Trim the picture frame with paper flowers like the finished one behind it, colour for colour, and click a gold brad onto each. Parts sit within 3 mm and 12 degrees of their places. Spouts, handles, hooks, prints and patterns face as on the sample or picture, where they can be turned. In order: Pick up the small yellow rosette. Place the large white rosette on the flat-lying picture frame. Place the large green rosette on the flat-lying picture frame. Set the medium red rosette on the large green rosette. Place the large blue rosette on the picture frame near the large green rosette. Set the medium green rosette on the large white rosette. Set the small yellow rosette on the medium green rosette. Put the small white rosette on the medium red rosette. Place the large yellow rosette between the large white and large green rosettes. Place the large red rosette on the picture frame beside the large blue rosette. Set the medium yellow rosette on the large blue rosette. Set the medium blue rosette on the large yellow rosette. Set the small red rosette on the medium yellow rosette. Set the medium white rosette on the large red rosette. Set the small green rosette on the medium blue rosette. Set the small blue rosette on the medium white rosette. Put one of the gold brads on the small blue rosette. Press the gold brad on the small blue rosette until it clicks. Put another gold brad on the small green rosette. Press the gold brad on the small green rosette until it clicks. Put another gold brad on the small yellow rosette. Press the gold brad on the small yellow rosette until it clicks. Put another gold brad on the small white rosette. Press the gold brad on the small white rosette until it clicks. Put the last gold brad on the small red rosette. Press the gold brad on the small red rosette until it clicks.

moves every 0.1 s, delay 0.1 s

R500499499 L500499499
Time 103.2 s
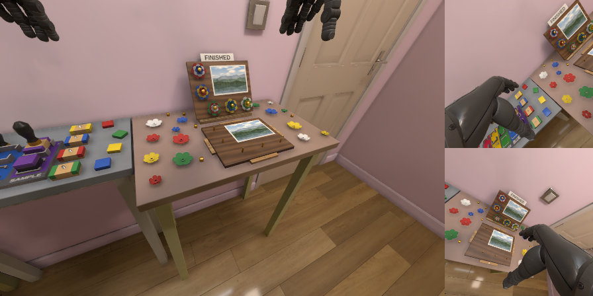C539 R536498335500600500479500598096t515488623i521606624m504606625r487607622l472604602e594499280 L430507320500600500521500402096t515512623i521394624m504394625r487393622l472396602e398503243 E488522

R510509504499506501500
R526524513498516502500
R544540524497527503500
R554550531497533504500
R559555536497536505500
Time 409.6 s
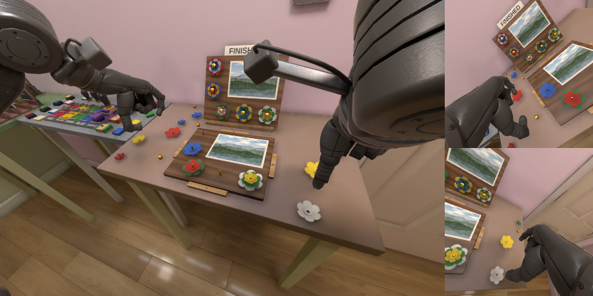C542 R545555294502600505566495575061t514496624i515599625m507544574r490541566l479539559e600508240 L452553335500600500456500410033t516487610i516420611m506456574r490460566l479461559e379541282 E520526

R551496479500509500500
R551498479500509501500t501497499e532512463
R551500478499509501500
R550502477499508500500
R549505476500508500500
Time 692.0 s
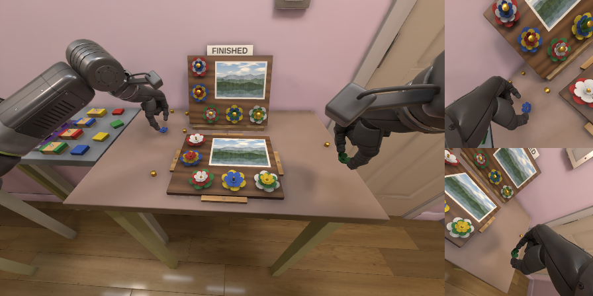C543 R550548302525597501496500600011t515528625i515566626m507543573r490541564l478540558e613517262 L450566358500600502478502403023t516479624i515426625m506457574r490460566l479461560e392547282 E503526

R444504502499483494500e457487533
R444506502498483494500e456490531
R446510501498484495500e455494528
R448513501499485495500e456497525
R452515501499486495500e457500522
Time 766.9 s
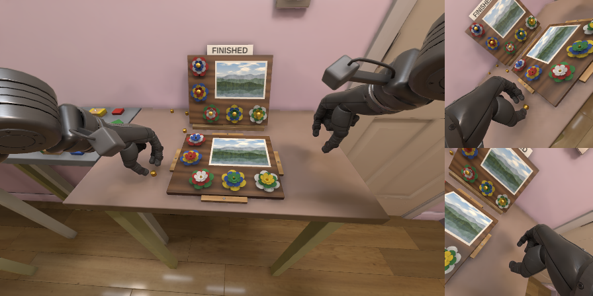C543 R555554319500600500502500600023t515521625i515573626m507544574r490540566l478539559e621529258 L456566312500600500463500407016t515468624i524437625m506437625r490460565l479461559e376543264 E503526

L500501499500498500500i500498501m500499501l500500501
L500501499500498500500
L500501499t500502501
L500501499500499500500
L500501499500499500500
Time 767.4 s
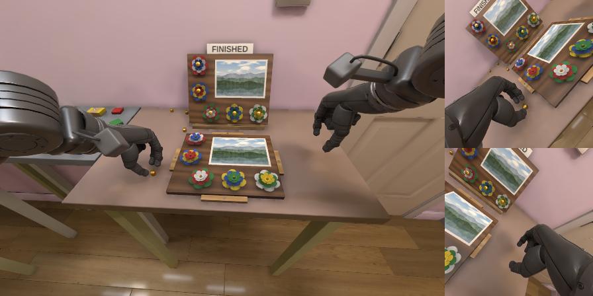C543 R555553319500600500502500600023t515521625i515573626m507544574r490540566l478539559e621528258 L456567312500600500466500406018t515470624i524436626m506437625r490460566l479461559e376543264 E503526

L500501499
L500501499500499500500
L500501499
L500502499
L500505499
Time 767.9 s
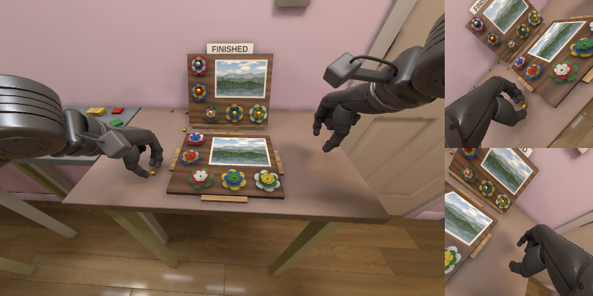C543 R555553319500600500502500600023t515521625i515573626m507544574r490540566l478539559e621528258 L456568312500600500467500406018t515470624i524436626m506437625r490460566l479461559e376543264 E503526

L500507499t500497500i500504500m500503500
L500506499t500495500i500506500m500505500
L500504499t500495500i500506500m500505500
Lt500495500i500506500m500505500
Lt500496500i500506500m500505500
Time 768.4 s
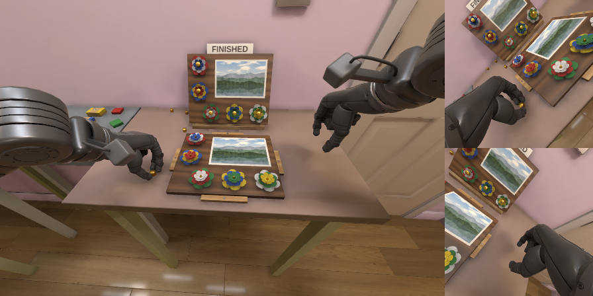C543 R555553319500600500502500600023t515521625i515573626m507544574r490540566l478539559e621528258 L456571312500600500467500406009t515465624i524442626m506441626r490460566l479461559e376544264 E503526

Lt500500499i500507500m500503500
Lt500496499i499503499m500502499
Lt501491497i499503498m500503498r500500498l500500499
Lt501485496i499504497m500505497r500500497l501500497
L500496499t502489497i500500498m500503498
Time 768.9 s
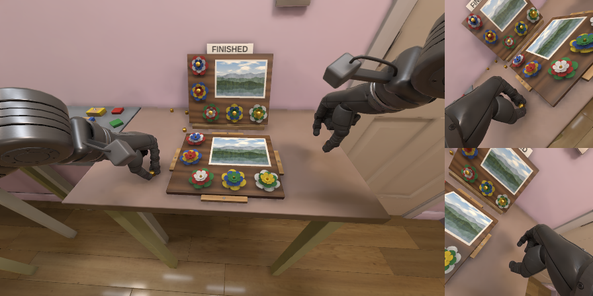C543 R555553319500600500502500600023t515521625i515573626m507544574r490540566l478539559e621528258 L456571312500600500467500406005t514465625i523447626m506444625r490460565l478461559e376544264 E503526

L501492499i499501498r500500497l501499497
L506485499i499504498m500504498r500500497
L513481497m500505498l500500498
L525481495i499506498r500500497l500500498
L536485494t500491497l500500498
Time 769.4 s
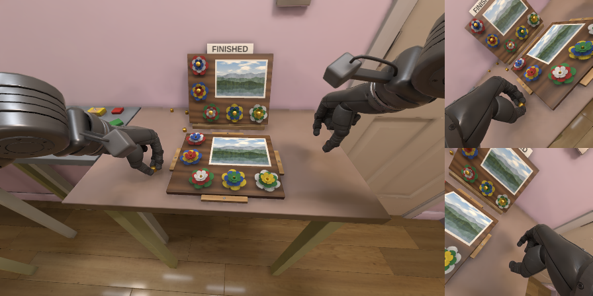C543 R555553319500600500502500600023t515521625i515573626m507544574r490540566l478539559e621528258 L460565311500600500467500406004t516463624i524445626m507443625r491460561l479460555e381541269 E503526

L545489493500499500500r499500497l500499498
L548492492r499499498l500499498e541484535
L550493491501499500500m499506497r500499498e544482532
L547494491t501490497l500499499e544485528
L529497494r500499499l500499499e528491516
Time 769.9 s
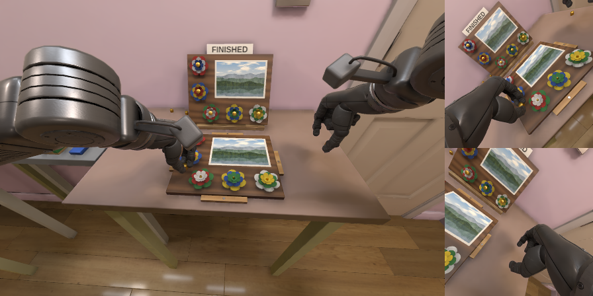C543 R555553319500600500502500600023t515521625i515573626m507544574r490540566l478539559e621528258 L483561308500600500468500405004t515463624i524445626m506443625r490459557l479459552e401533286 E503526

L510499498e512498506
L500498499r499499499
Lt501489497i498506498r500499499
L499499499500500500500r500498499
L508498498t501489496
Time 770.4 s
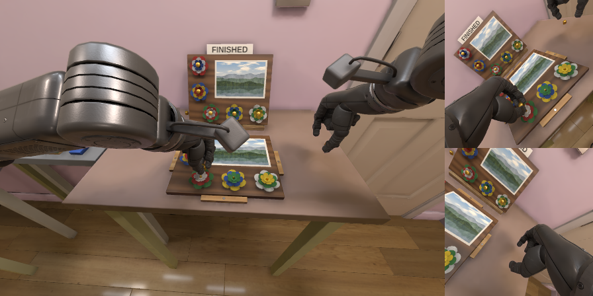C543 R555553319500600500502500600023t515521625i515573626m507544574r490540566l478539559e621528258 L489561307500600500468500405004t515463624i524445626m506443625r490458556l478458551e404532288 E503526

L524496496500499500500
L534495494
L532496494
L523497495
L514497497
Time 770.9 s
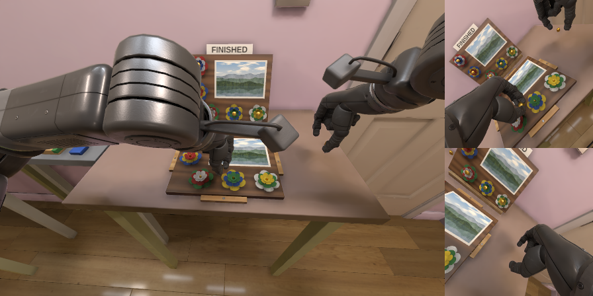C543 R555553319500600500502500600023t515521625i515573626m507544574r490540566l478539559e621528258 L501559305500600500469500405004t515463624i524445626m506443625r490457556l478458551e418529293 E503526

L507498498
hold
L500499499
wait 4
L498499499
hold
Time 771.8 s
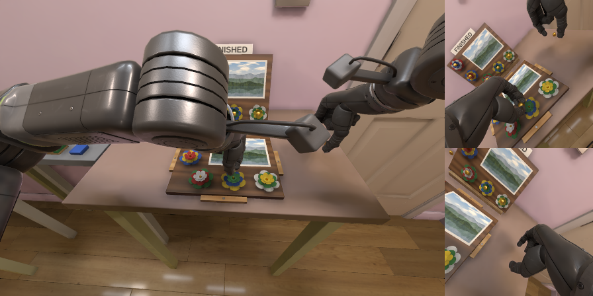C543 R555553319500600500502500600023t515521625i515573626m507544574r490540566l478539559e621528258 L504559305500600500469500405004t515463624i524445626m506443625r490457556l478458551e420528294 E503526

hold
hold
L500502498
L502505497
L502507497t500490497
L502508498
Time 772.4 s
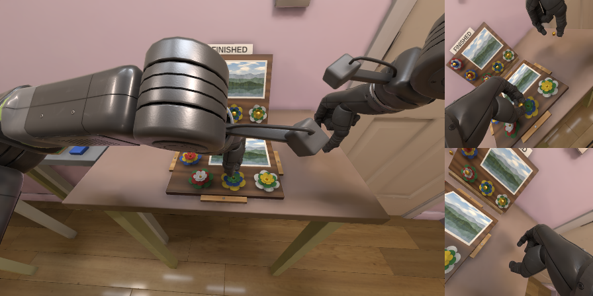C543 R555553319500600500502500600023t515521625i515573626m507544574r490540566l478539559e621528258 L505561304500600500469500405004t515463624i524445626m506443625r490457556l478458551e421529294 E503526

L501507498
L500506499e499501500
L499504499
L499503499t500492497i499504498m500504498
Lt500497499i500502499m500501499
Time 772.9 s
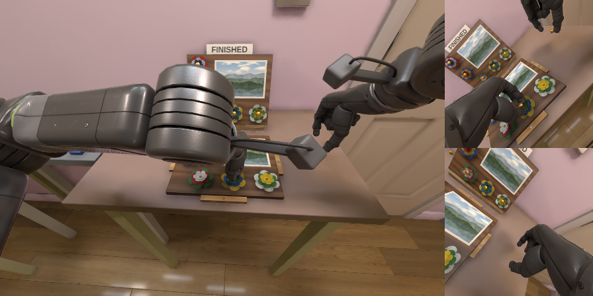C543 R555553319500600500502500600023t515521625i515573626m507544574r490540566l478539559e621528258 L505564304500600500469500405004t515463624i524445626m506443625r490457556l478458551e421530295 E503526

Lt500501500i500499500m500499500
Lt500501500i500499500m500499500
Lt500502500i500498500m500498500
Lt500502500i500497500m500498500
Lt500503500i500496500m500497500
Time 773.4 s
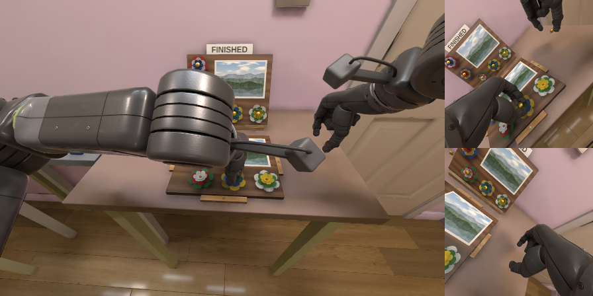C543 R555553319500600500502500600023t515521625i515573626m507544574r490540566l478539559e621528258 L505564304500600500469500405009t515466624i524443626m506441625r490457556l478458551e421530295 E503526

Lt500501500i499497500m500497500
hold
Lm500498500
L499498499
L499496499i500501500
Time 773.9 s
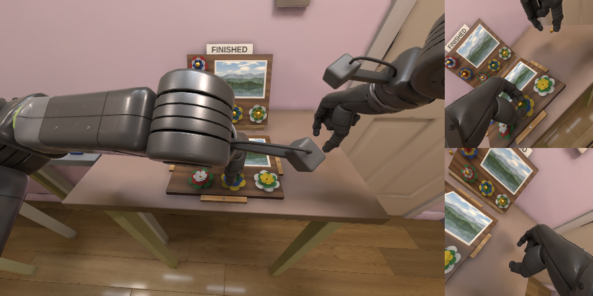C543 R555553319500600500502500600023t515521625i515573626m507544574r490540566l478539559e621528258 L505564304500600500469500405014t515467624i523439626m506437625r490457556l478458551e421530295 E503526

L499493499t500497500i501501500m500502500r500503510l501503509
L499492499t500495500m500504500
L499492500m500505500r500502508
Lt500496500m500505500l500500502
Lm501500500
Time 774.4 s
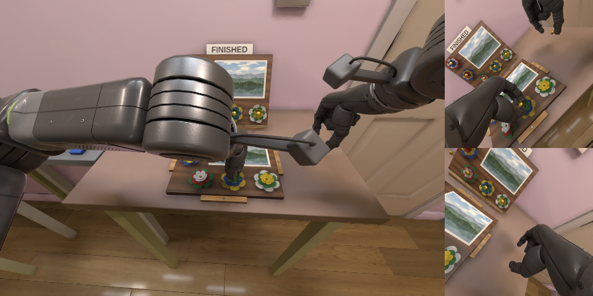C543 R555553319500600500502500600023t515521625i515573626m507544574r490540566l478539559e621528258 L505562304500600500469500405008t515463624i524440626m506441625r490460566l479461560e421529294 E503526

L499500499t500496499i499503499m500501499l500500499
L499502499t501494498i499504499m500502498r500500497l500500497
L499505499t501494498i499505499m500504498l501500497
L499507499t501494498r500500497
L499507499t500493498m500504499r500500497l501499497
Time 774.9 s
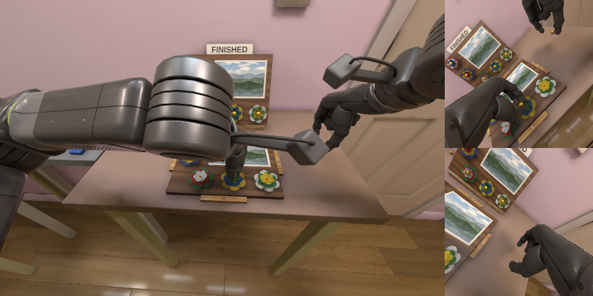C543 R555553319500600500502500600023t515521625i515573626m507544574r490540566l478539559e621528258 L505563304500600500469500405005t515462624i524441626m506441625r490460563l479461557e421530295 E503526

L499507499
L499507499t501492497i499505498r500500497l500500498
L498508499t501492497m500505498r500500497l500500498
Lt501491497i499506498m500506498l500500498
Lr500499498l500499498
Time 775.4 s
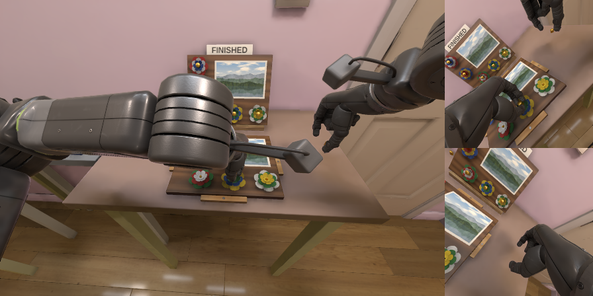C543 R555553319500600500502500600023t515521625i515573626m507544574r490540566l478539559e621529258 L505565305501600501469501405004t515460623i524441625m506441625r490460559l479460553e420532295 E503526

hold
Lr499499499l500499499
hold
Lr500499499l500499499
hold
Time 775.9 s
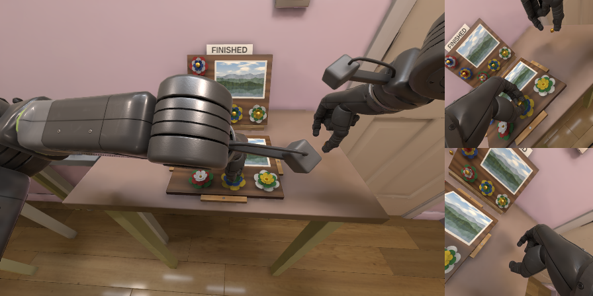C543 R555553319500600500502500600023t515521625i515573626m507544574r490540566l478539559e621529258 L505565305501600501469501405004t515460623i524441625m507441625r490459557l478459552e420532295 E503526

L499504498
L499499498m499506497r499499499
L499493498t501494498i499505498m499505498
L499490499t500498499i500502499m500502499r500499500
L499488499t500500499i500499500m501499500r501501501
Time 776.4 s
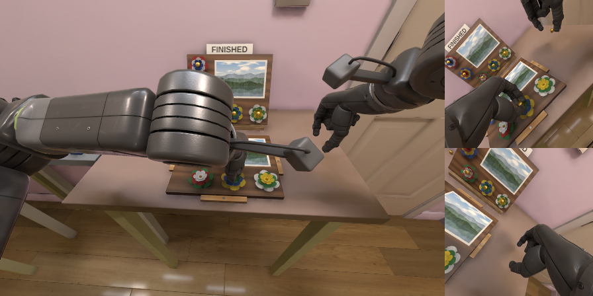C543 R555553319500600500502500600023t515521625i515573626m507544574r490540566l478539559e621528258 L505564304500600500469500405004t515461624i524442625m506442625r490458556l478458551e421530295 E503526

L499487498t500500499i500498500m501498500
L499486498t500501500i500497500m500498500
L499487499t500502500i500497500m500497500
L499489500t500503500i500496500m500496500
Lt500503500i500496500m500496500
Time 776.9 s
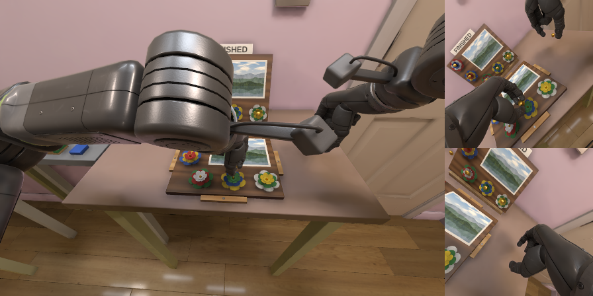C543 R555553319500600500502500600023t515521625i515573626m507544574r490540566l478539559e621528258 L505558304500600500469500405010t515463623i525438625m507438625r491459557l478458551e421527294 E503526

L499497499m500497500
Lm500498500
Li499500500
hold
hold
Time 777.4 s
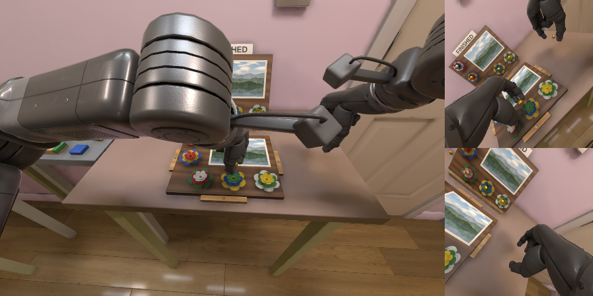C543 R555553319500600500502500600023t515521625i515573626m507544574r490540566l478539559e621528258 L505557304500600500469500405016t515466623i524434625m507434625r491459557l478458551e421527294 E503526

Li500501500
L499498499m500501500
L499495499
L498492499500499500500i500501500
L493490500500496500500m500501500
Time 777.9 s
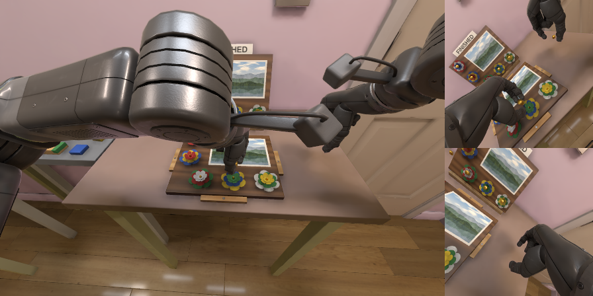C543 R555553319500600500502500600023t515521625i515573626m507544574r490540566l478539559e621528258 L505556304500600500469500405016t515466623i524435625m506435625r491459557l478458551e421526294 E503526

L486488500500492500500e493488494
L480486500500489500500e487482490
L477485500500488500500e485476486
L479487500500488500500e484477485
L483489500500490500500e488479486
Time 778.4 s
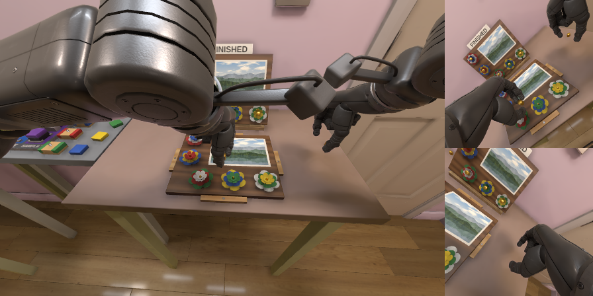C543 R555553319500600500502500600023t515521625i515573626m507544574r490540566l478539559e621528258 L497549305500600500485500401015t515466623i524436625m506436625r491459557l478458551e415516288 E503526

L488492500500493500500
L492494500500496500500
Lm501500501
hold
hold
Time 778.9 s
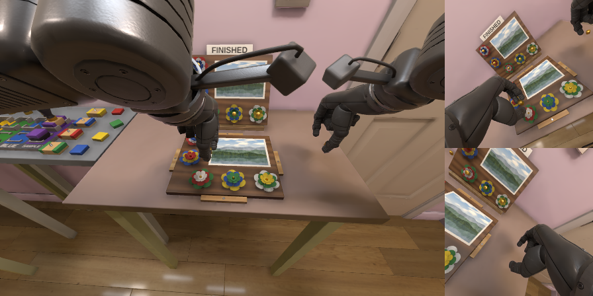C543 R555553319500600500502500600023t515521625i515573626m507544574r490540566l478539559e621529258 L493547305500600500494500400015t515466623i524436625m507436626r491459557l478458551e413514286 E503526

hold
hold
L496499502m500500499
L492499505
L484500511
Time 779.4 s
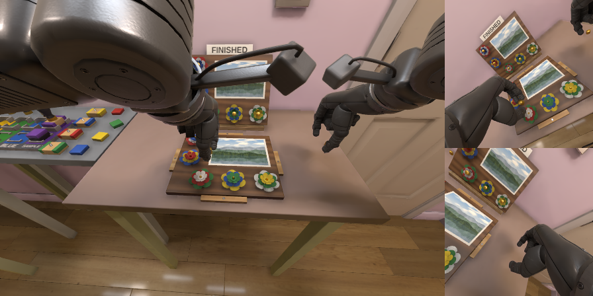C543 R555553319500600500502500600023t515521625i515573626m507544574r490540566l478539559e621529258 L492547305500600500494500400015t515466623i524436625m507436626r491459557l478458551e413514286 E503526

L478501517m499500500
L470502523500501500500i501500500
L466503526
L463506528500501500500
L463509529501501500500i499500500
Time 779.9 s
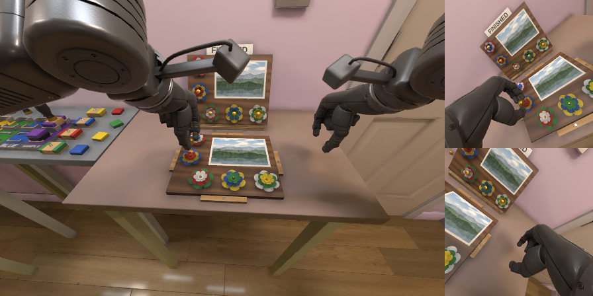C543 R555553319500600500502500600023t515521625i515573626m507544574r490540566l478539559e621529258 L479549317500600499493499400015t515466623i525436625m506436625r491459557l478458551e399522282 E503526

L464513528t500502500r499500503l500501501e475517487
L466517527500501500500t500503501i499501500r500501504l500502505
L469523525t500503501r500501503l500501504
L474529521r500501505l500501503
L482530513501501500500t500501500l500500502
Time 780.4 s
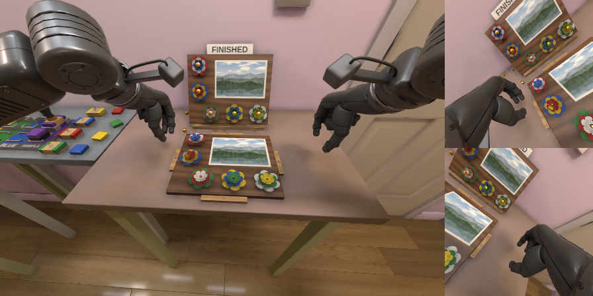C543 R555553319500600500502500600023t515521625i515573626m507544574r490540566l478539559e621528258 L461558331500600499491499400017t515469624i524437625m506436625r491460561l478460555e388532276 E503526

L489527507t500501500r500500504
L495520503l501500502
L498513501r500500502
L500508499l500500502
L500505499l500500502
